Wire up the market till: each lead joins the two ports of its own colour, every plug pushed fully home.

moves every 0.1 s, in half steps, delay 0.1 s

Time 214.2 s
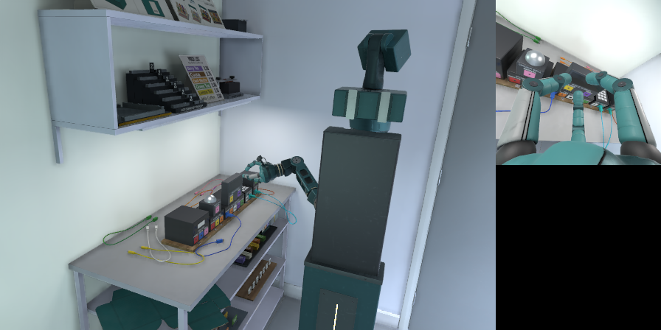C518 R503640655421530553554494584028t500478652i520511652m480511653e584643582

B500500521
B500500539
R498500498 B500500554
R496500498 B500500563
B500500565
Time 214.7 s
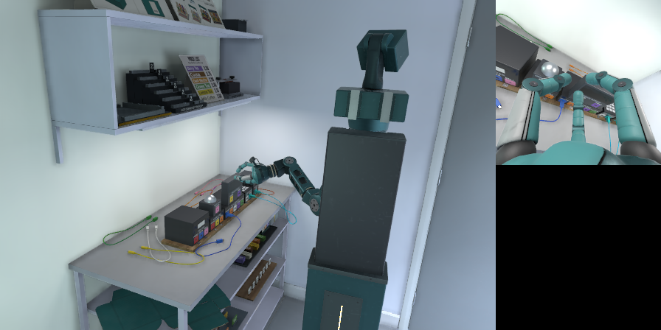C518 R490640645415530544544494589028t500478652i520511652m480511653e578643581

B500500563
B500500556
B500500544
B500500528
B501500511
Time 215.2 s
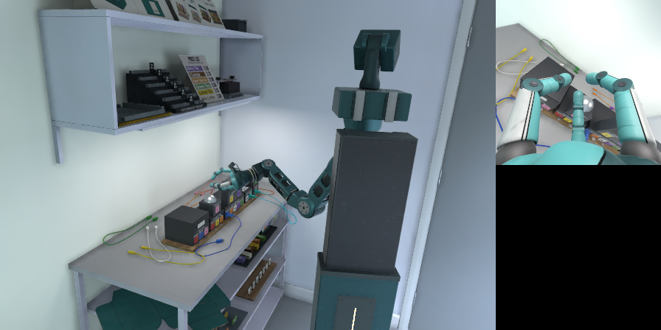C518 R466640619408530524524494597028t500478652i520511652m480511653e566643576

R504498504 B505500501
R504498504 B514500498
R502500504 B525500499
B535500499
B544500500
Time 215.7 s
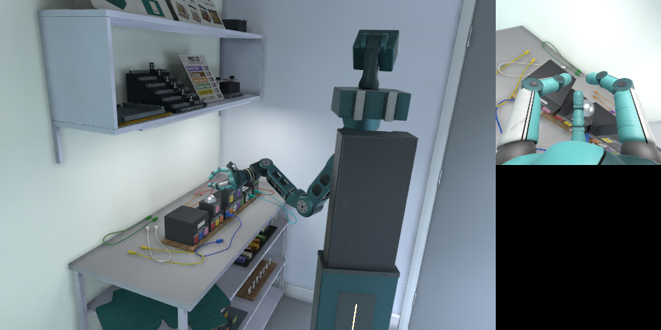C518 R465639622407530523522493597028t500478652i520511652m480511653e565643582

B551500500
B557500500
B562500499
B565500499
B566500500
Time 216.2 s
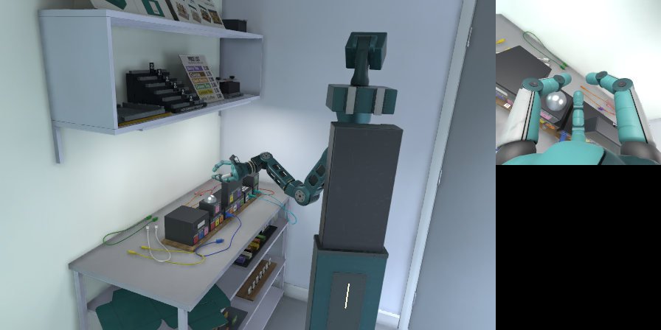C518 R466640651407530523522494597028t500478652i520511652m480511653e567643611

B566500500
B565500500
B562500500
B557500500
B550500499
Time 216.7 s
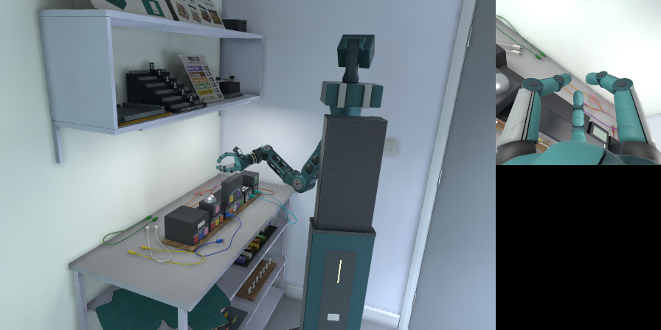C518 R469640688407530523522494597028t500478652i520511652m480511653e569643647

B542500499
B534500500
B525500500
B514500500
B504500502
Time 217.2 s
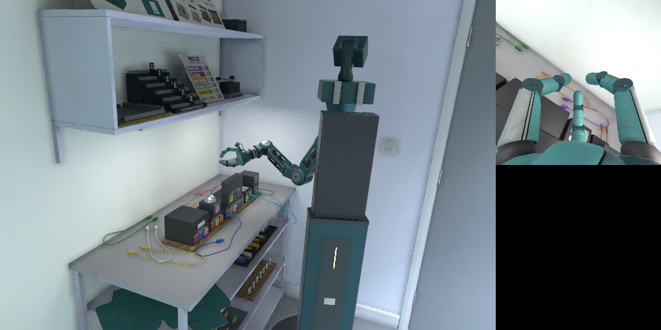C518 R470640710407530523522494597028t500478652i520511652m480511653e570643668

B500500511
B500500526
R498500496 B500500542
B500500554
B500500563
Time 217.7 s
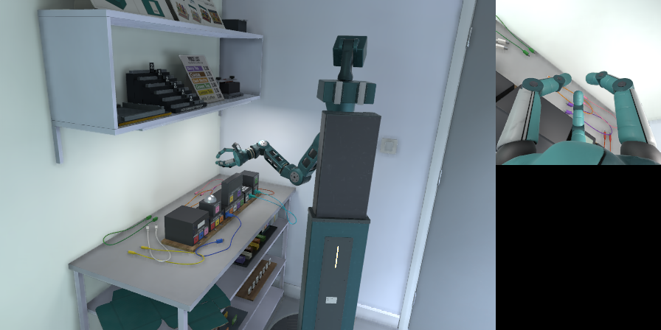C518 R462640698406530514513494599028t500478652i520511652m480511653e564643666

R498500498 B500500568
B500500569
B500500566
B500500559
B500500548
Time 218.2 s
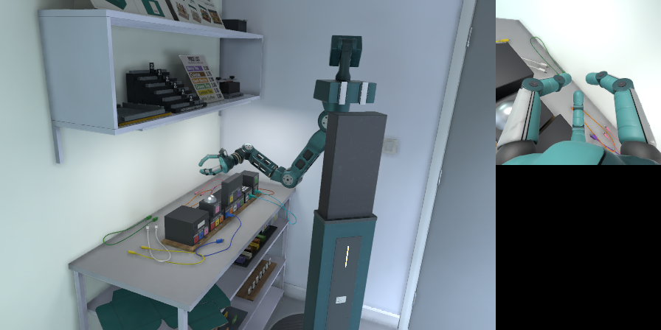C518 R447640664405530492490494599028t500478652i520511652m480511653e555643658

R502500504 B500500535
B500500520
R502498502
R502498504
hold
